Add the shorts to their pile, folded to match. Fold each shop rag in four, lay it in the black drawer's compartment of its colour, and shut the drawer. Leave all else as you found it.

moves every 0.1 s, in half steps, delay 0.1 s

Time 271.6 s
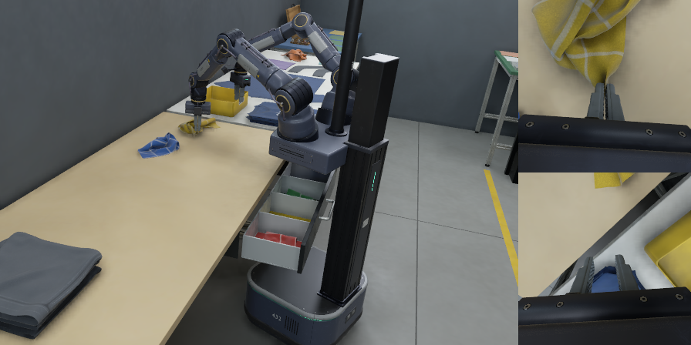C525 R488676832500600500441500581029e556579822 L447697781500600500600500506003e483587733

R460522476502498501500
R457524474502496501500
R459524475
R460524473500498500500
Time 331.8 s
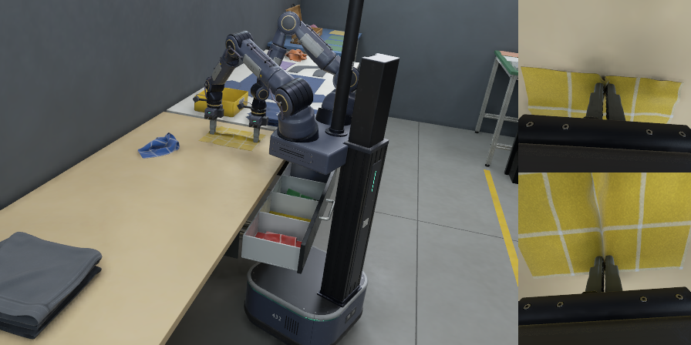C525 R514704777501600500528500596002e540573788 L463704792500600500529500596004e490590744

hold
L502506497
hold
hold
L502504497
hold
hold
L502506497
hold
hold
L502504497
hold
hold
L502506497
hold
L502504497
hold
hold
L502506497
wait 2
R500494497 L502498494
R499486494 L502488491
R500476490 L500476490500500500495
R500468487 L499466489
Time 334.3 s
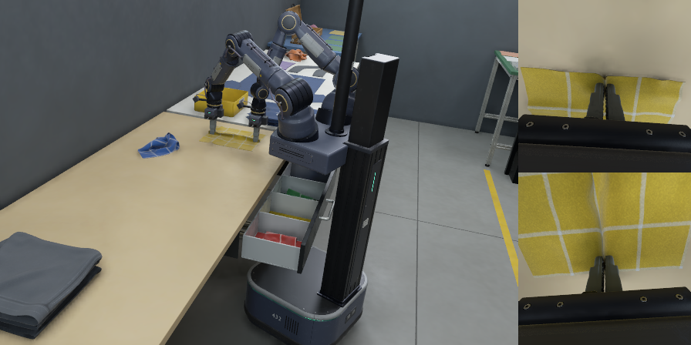C525 R514703777501600500528500596002e541571787 L463703791500600500529500596004e490588743

R498464486 L498464486
R497462488 L498462486
R497462488 L498462486
R497464485 L498464483
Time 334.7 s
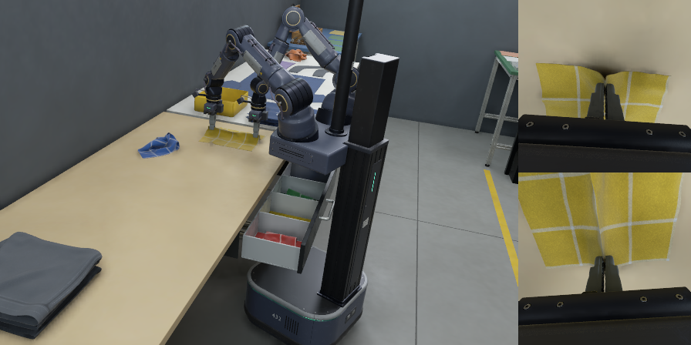C525 R513695774501600500528500596002e545566787 L463696789500600500529500596002e491582739

R495466481 L495466481
R495468478 L495468478
R495470478 L496470476
R494470475 L494470475
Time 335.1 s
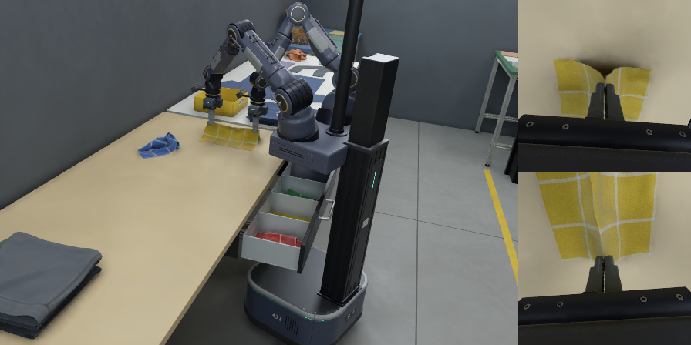C525 R512689771501600500528500596002e548563786 L462690786500600500529500596002e491578736

R494472472 L493470474
R494472472 L494472472
R494474472 L494472472
R494472472 L494472472
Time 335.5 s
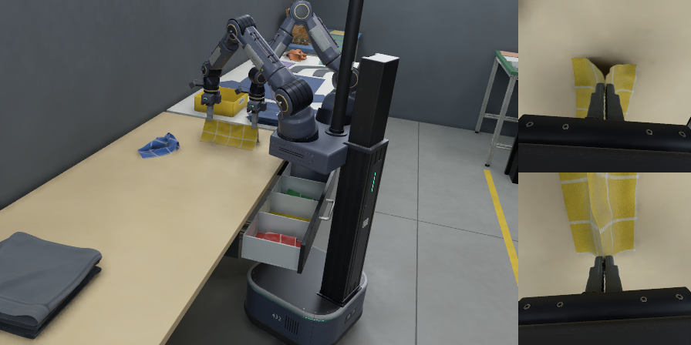C525 R511684766501600500528500596002e550560783 L460684780500600500529500596002e491573731

R494472472 L494472472
R494474472 L494472472
R493476474 L495474473
R495478478 L496478476
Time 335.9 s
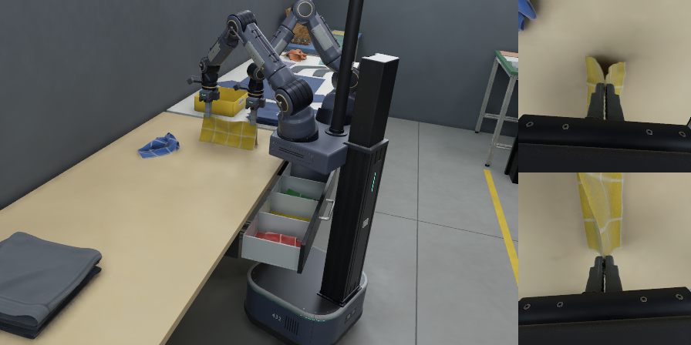C525 R509678759501600500528500596002e552557780 L458678774500600500529500596002e492567725

R496482482 L496482482
R498486486 L497486488
L499490492
R501496498
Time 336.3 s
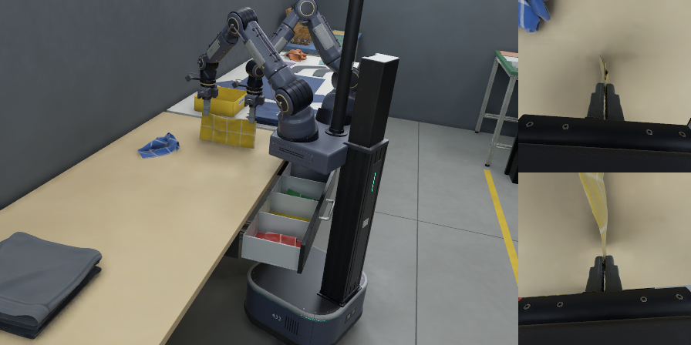C525 R508674756501600500528500596002e553556779 L457675771500600500529500596002e492565722

R503498500
hold
hold
hold
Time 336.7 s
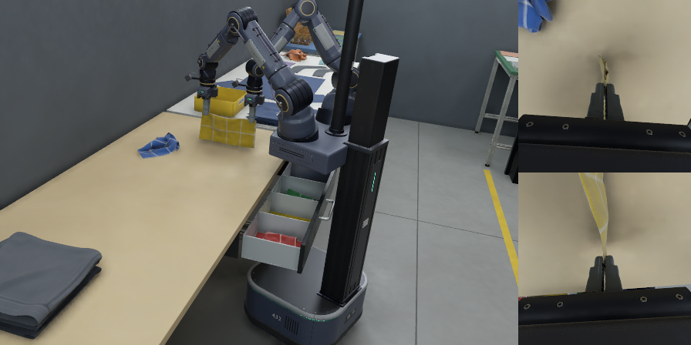C525 R508674756501600500528500596002e553556779 L457674770500600500529500596002e492565722

hold
hold
hold
hold
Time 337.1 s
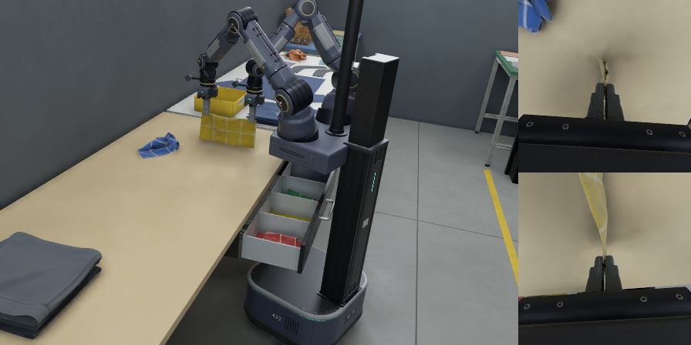C525 R508674756501600500528500596002e553556779 L457674770500600500529500596002e492565722

hold
hold
hold
hold
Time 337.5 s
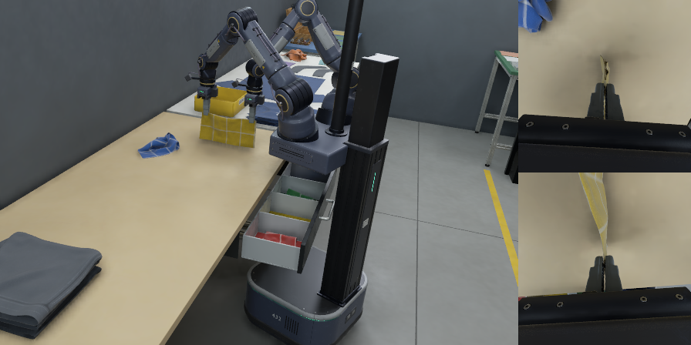C525 R508674756501600500528500596002e553556779 L457674770500600500529500596002e492565722

hold
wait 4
R499500492 L501498493
R497500485 L498498483
R494498475 L494498475
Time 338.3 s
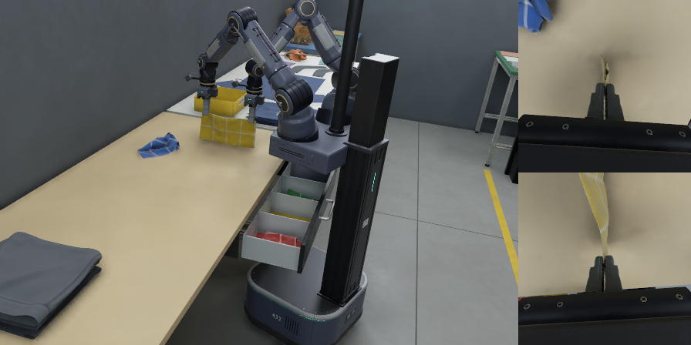C525 R507674755501600500528500596002e553556778 L457674770500600500529500596002e492565722

R494498469 L492498471
R493498467 L492498468
R493498467 L492498465
R492498465 L492496465
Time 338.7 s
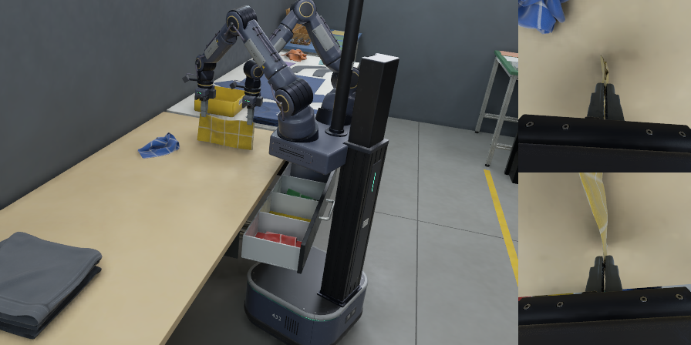C525 R506674749501600500528500596002e551557775 L455674764500600500529500596002e492564718

R492500465 L492498465
R492500465 L493498467
R494500469499500502500 L494498469
R498506480498500503500 L496506479497500500500
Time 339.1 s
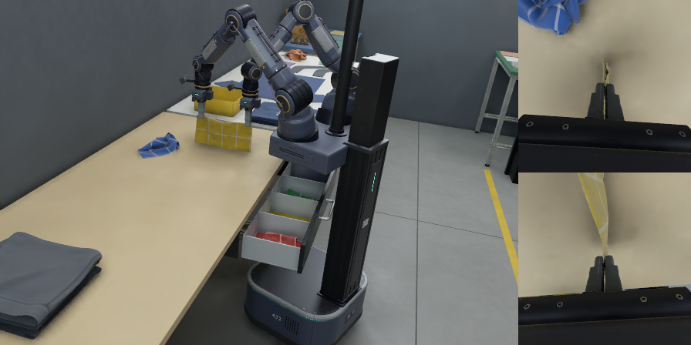C525 R503674741500600500528500596002e549559769 L453674756500600500529500596002e491562713

R501514496495500503500 L501514493493500502500
R504522508490500503500 L504522508490500503500
R506526515489500504500 L508524516489500504500
R508522519489500504500 L509522517489500504500
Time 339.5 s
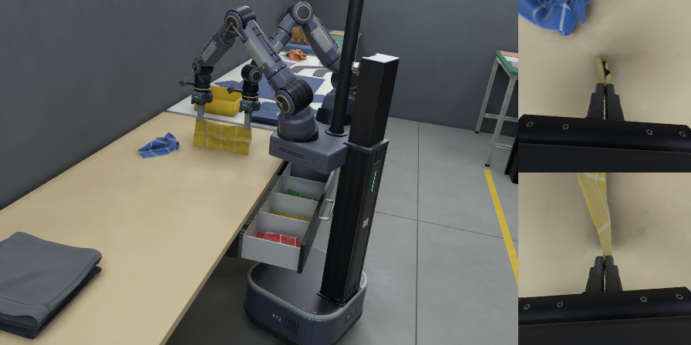C525 R503678741499600495528505596002e548560771 L453678756499600495529505596002e490563716

R509518520488500503500 L508516519488500506500
R508512522488500503500 L508512522488500506500
R508512522486500504500 L510512523486500504500
R508510522488500506500 L510512523488500503500
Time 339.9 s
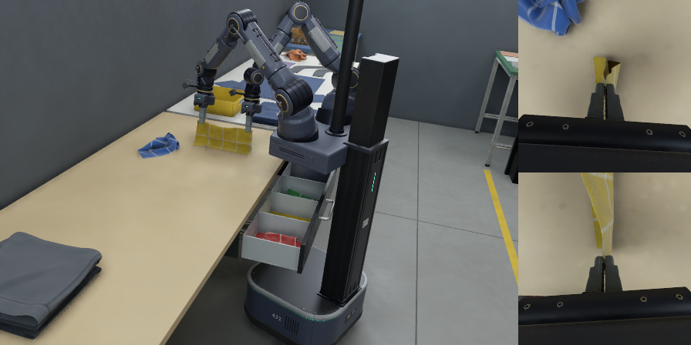C525 R504682745496599486528515595002e547562780 L454682760496599485529515595002e492568726

R510512523486500504500 L508512522488500503500
R509512520488500503500 L508510519489500504500
R509512520488500503500 L509512520486500504500
R508514519489500504500 L508512519486500504500
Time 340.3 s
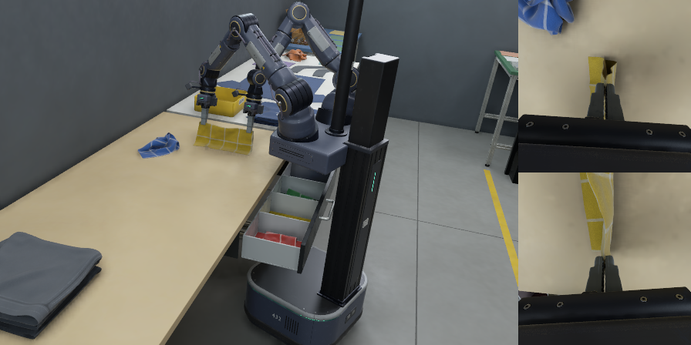C525 R506684750493597477528524593002e548564790 L455684765493597477528524593002e495573734

R506514518488500503500 L508514519488500503500
R506516515486500504500 L506514515489500504500
R508514516486500504500 L506514515488500506500
R508514516488500503500 L506514515488500506500
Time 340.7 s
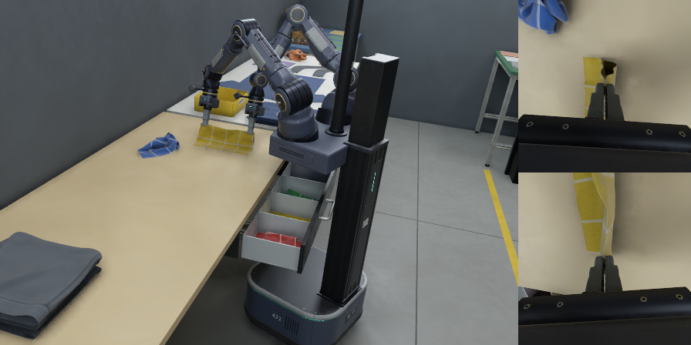C525 R507687753491595469527532591002e548567798 L456687768491595469527532591002e496577740

R506514515488500503500 L508514516488500503500
R506516515486500504500 L508514516488500503500
R506514515488500506500 L506514515488500503500
R508514516488500506500 L506514515486500504500
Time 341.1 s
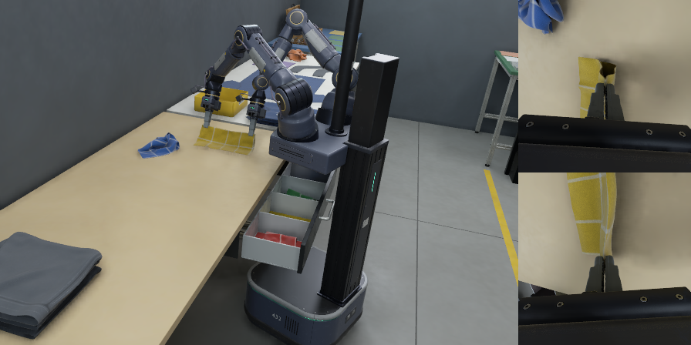C525 R508691757489591461526541588002e549573809 L458690772489591461526541588002e498583747

R506514515488500503500 L504514514486500504500
R508514516488500503500 L506514515486500504500
R506514515488500503500 L506514515489500504500
R507514513486500504500 L507512513489500504500
